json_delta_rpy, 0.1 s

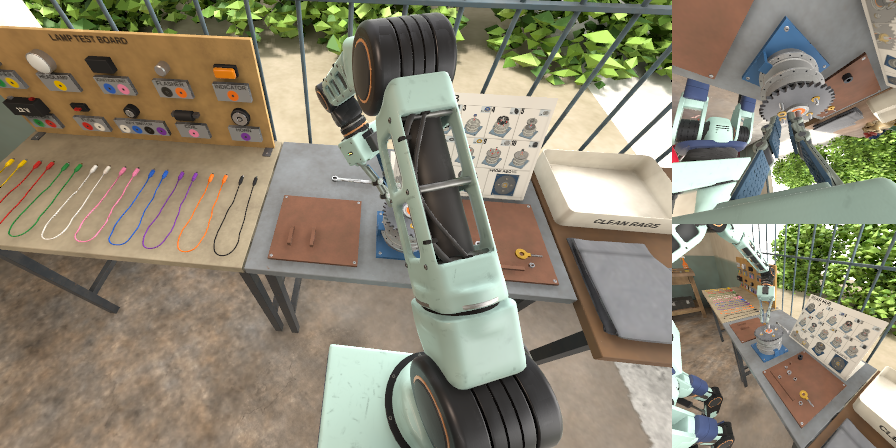R 475 51 156, -41 -57 -71, 81 -58 -1, 14. Base. Camera -9 143 710, 57 6 -82, 11 -99 0

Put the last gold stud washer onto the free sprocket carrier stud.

{"arm": {"position": {"x": -1.1, "y": -1.9, "z": -0.7}, "grip": 0.09}}
